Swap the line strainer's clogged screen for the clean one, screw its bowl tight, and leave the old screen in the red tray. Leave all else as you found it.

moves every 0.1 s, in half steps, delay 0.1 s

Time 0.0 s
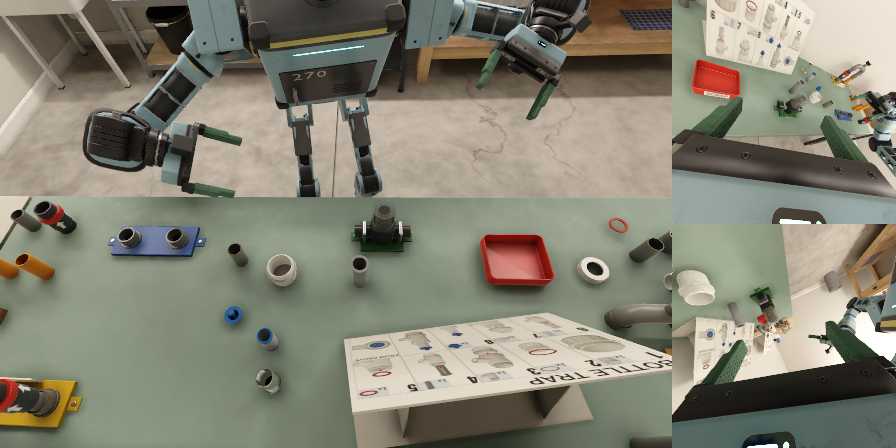C558 R442635370588547507503479598110e362656419 L575619393451544424414460532110e626642491

hold
B499503504
B496510515
B492517527
B491520531
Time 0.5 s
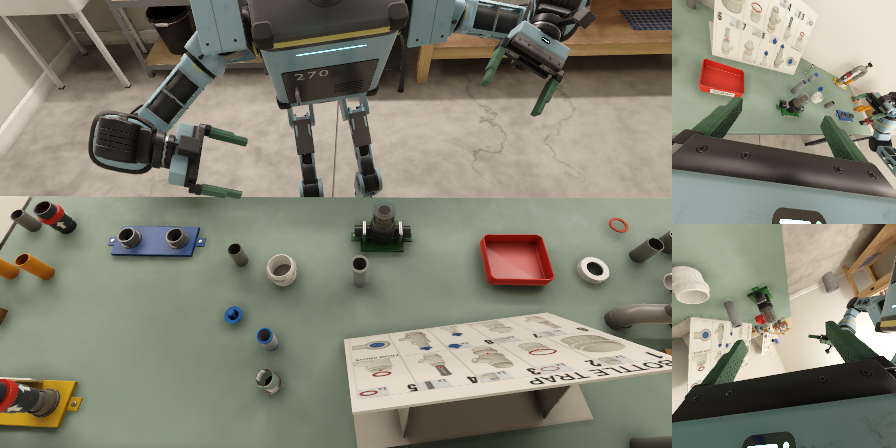C558 R447635370588547510500479598110e365656417 L580619397454544423413460529110e628642495

B492517526
B496509514
hold
hold
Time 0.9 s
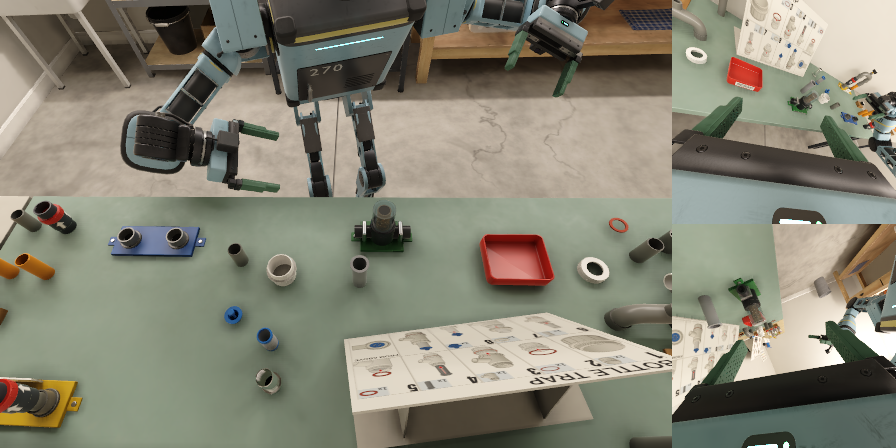C558 R462635373587548516494479598110e378656413 L593619408459543420412460524110e633643510

hold
hold
hold
hold
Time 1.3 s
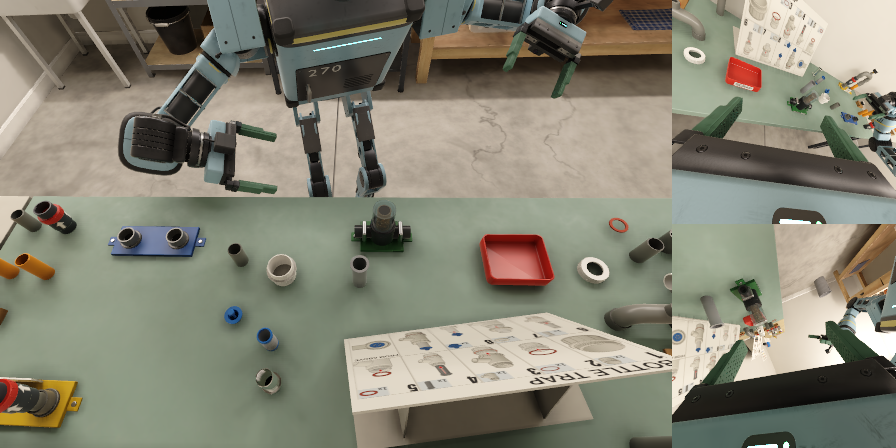C558 R461635372587547515494479598110e377656413 L592619407459544420412460524110e633642510

R525504494525510517500
R552506487551520532495
R566508483562528541500
R566510483565536548495
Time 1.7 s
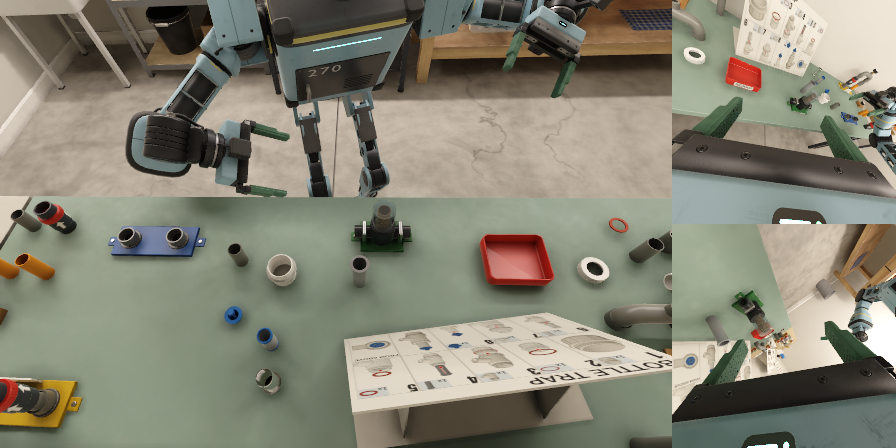C558 R470636370578559522513451586105e385649404 L592619407459544420412460524110e633642510

R560510485561542550500
R557508487555544549497
R554508488550548549500
R549508487545552550500
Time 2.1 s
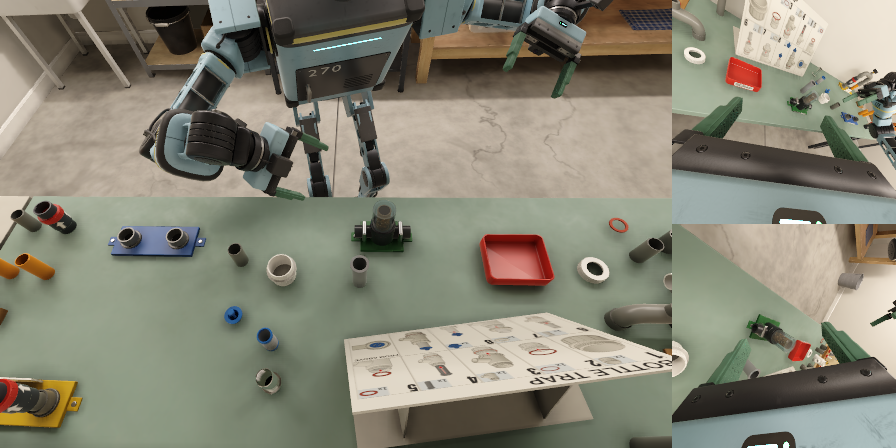C558 R483638367560575528558435548100e399639392 L592619407459544420412460524110e633642510

R544508489539554549500
R541508490532554544496
R538508490527554541500e546456481
R536508491523554539500e537444485
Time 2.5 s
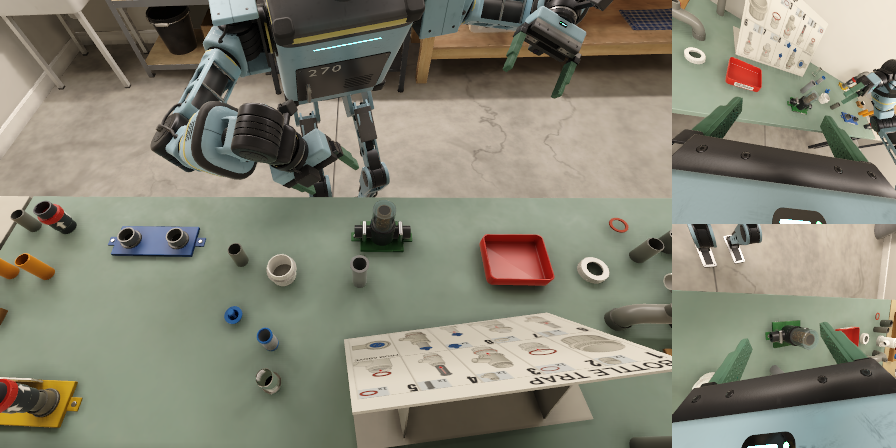C558 R492640365545585529587451508096e409633387 L592619407459544420412460524110e633642510

R534508490519558539500e534448490
R532510489512560538496
R533510487508562537500
R535510488506564536500e550462495
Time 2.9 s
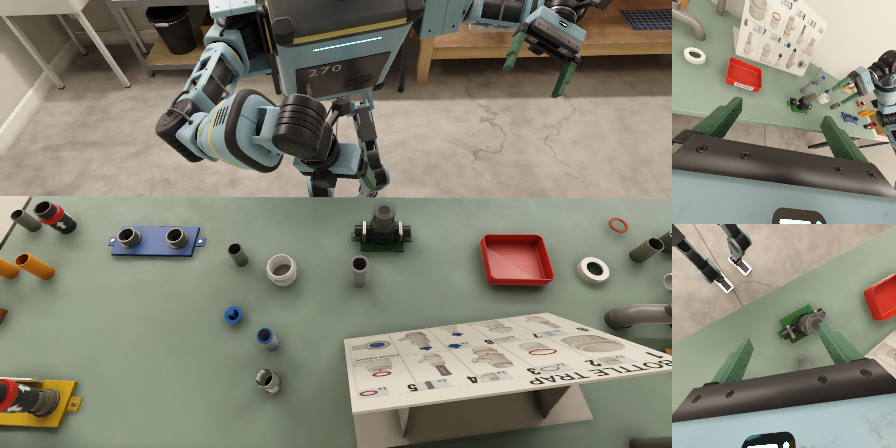C558 R499642363530593523591480464092e418622384 L592619407459544420412460524110e633642510

R536508486503564534500e556460496
R535510484498566531495e554468499
R541512482492570530500
R542512481488570528500
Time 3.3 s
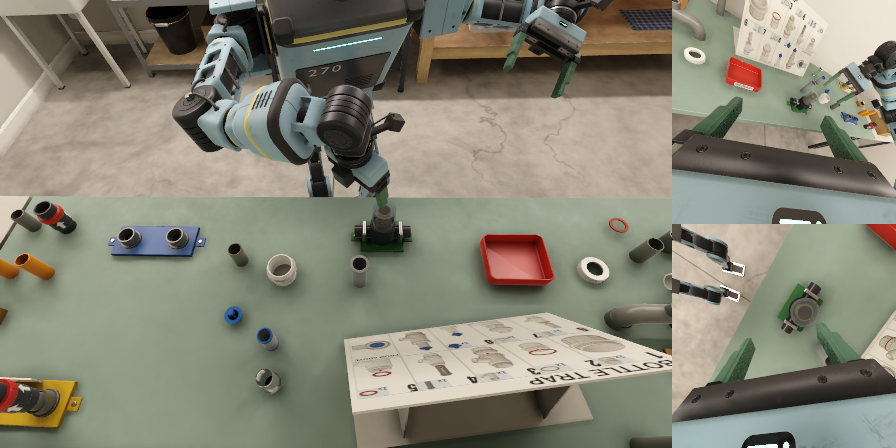C558 R507644360514598513564501423087e430614384 L592619407459544420412460524110e633642510

R541512482488564523500
R535508484487554518500
R521504489491532511500
hold
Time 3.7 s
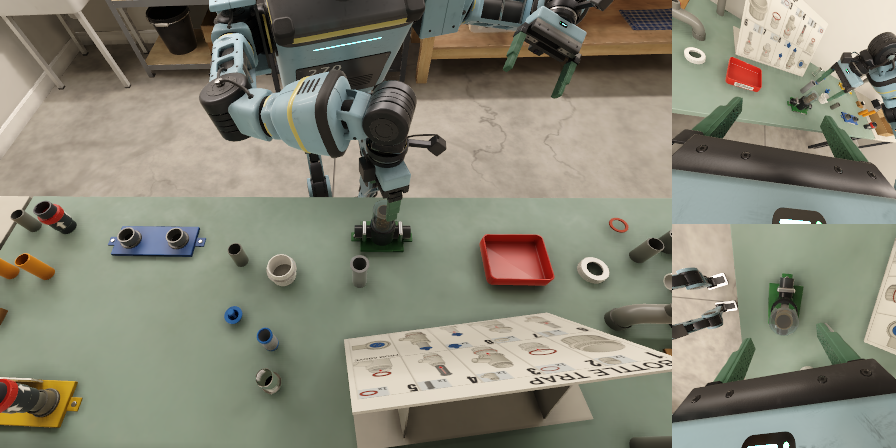C558 R515646357500600500525500403087e444609385 L592619407459544420412460524110e633642510

R500502500
hold
hold
hold
R502528501500510500492
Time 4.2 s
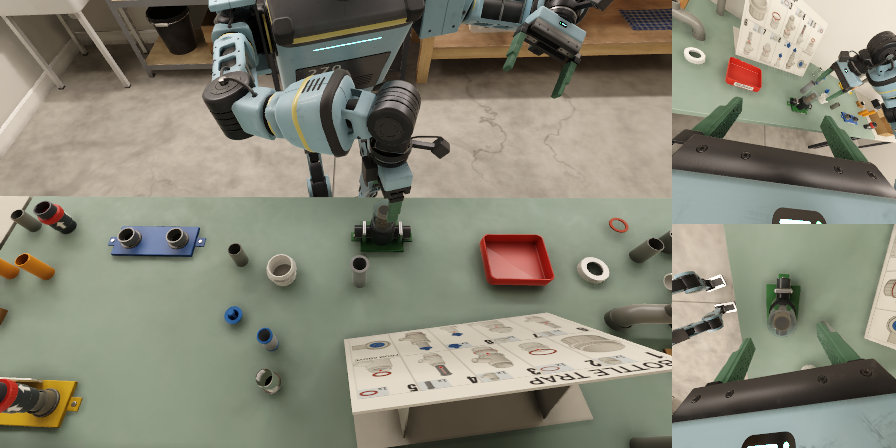C558 R516646356500600500523500403087e446609386 L592619407459544420412460524110e633642510

R502556504500520500483
R502568504500522500500
R503564502500522500493
R502558501500522500500
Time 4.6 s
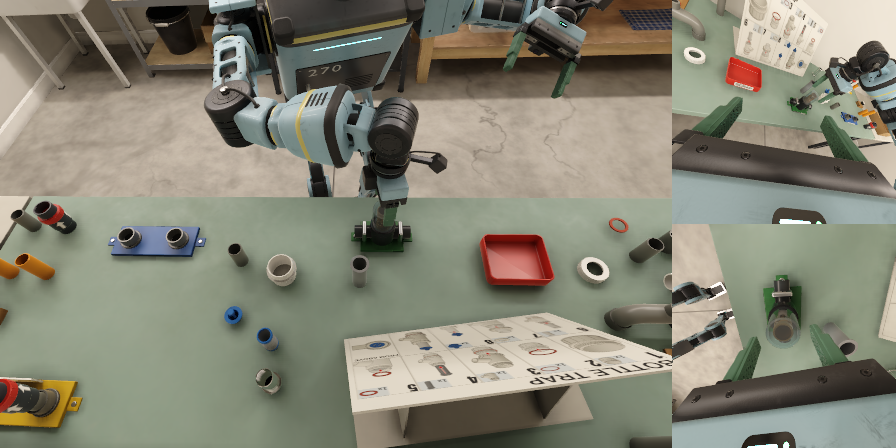C558 R516656357500600500512500401070e445614385 L592619407459544420412460524110e633642510

R500548500501518498500
R500528500501510498500
R500508500
hold
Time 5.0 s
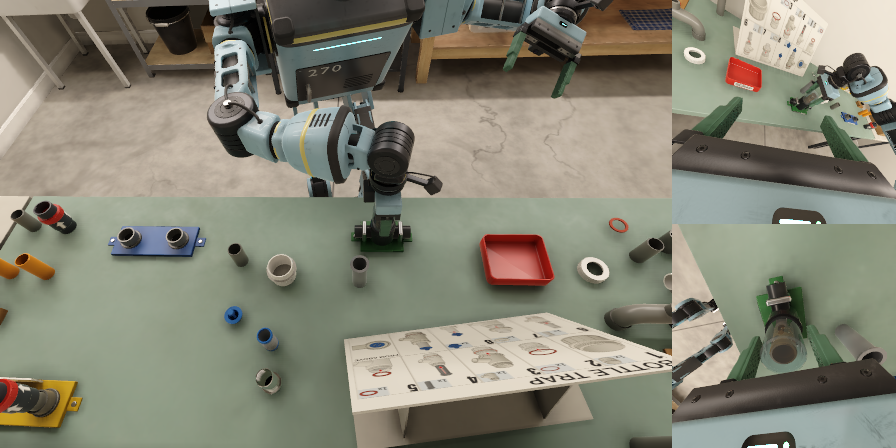C558 R516666357500600501499501400063e444620384 L592619407459544420412460524110e633642510

hold
R500500500500500500474
hold
hold
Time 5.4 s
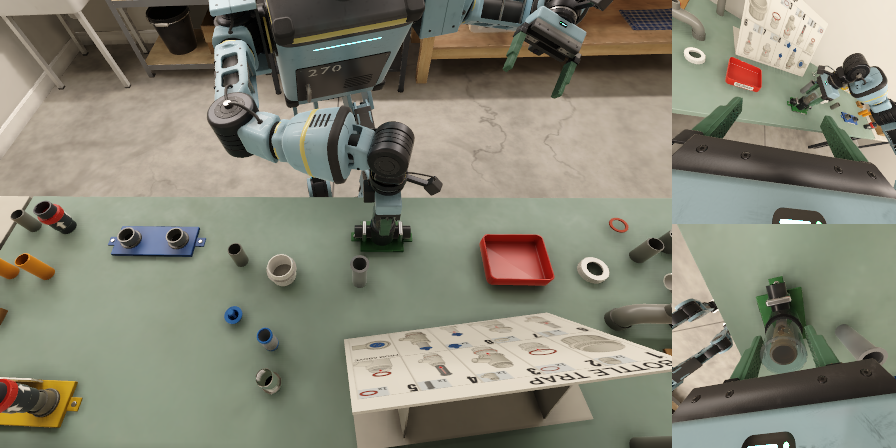C558 R516666357500600500499500400050e444620384 L592619407459544420412460524110e633642510

hold
R500500500500492500500
R500500500500450500500
R500500500500406500500
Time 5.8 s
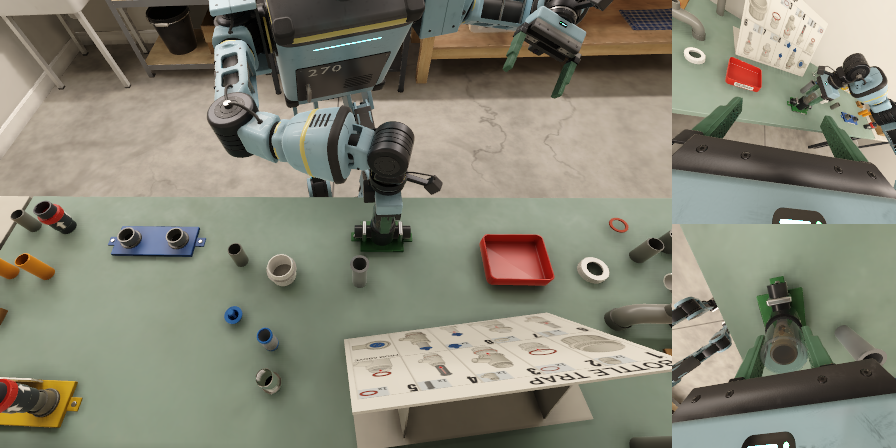C558 R516666357500600500506500400048e444620384 L592619407459544420412460524110e633642510

R500500500500386500500
R500500500500382500500
R500500500500382500500
R500500500500384500500
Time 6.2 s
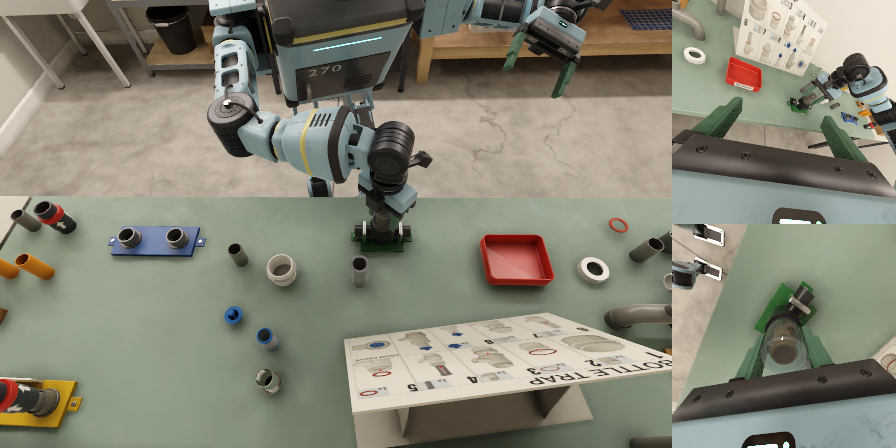C558 R516666357500600500585500447048e444619384 L592619407459544420412460524110e633642510

R500500500500384500500
R500500500500382500500
R500500500500382500500
R500500500500384500500
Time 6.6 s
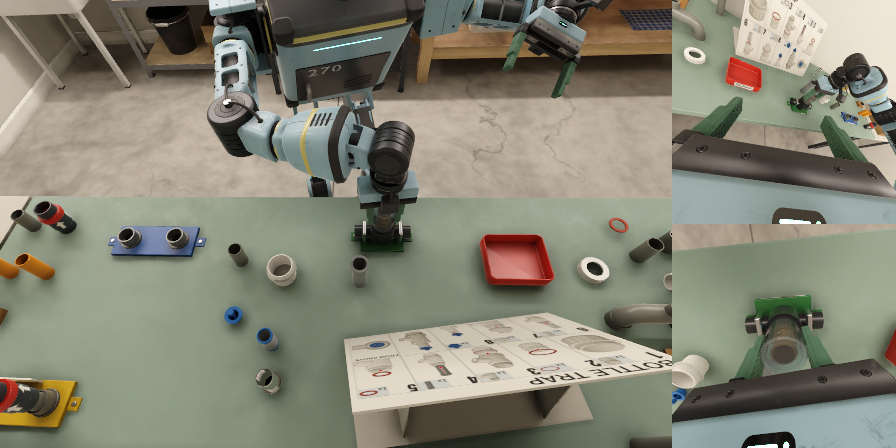C558 R516666357500600500595500533048e444619384 L592619407459544420412460524110e633642510

R500500500501384498500
R500500500501384498500
R500500500500382500500
R500500500500382500500
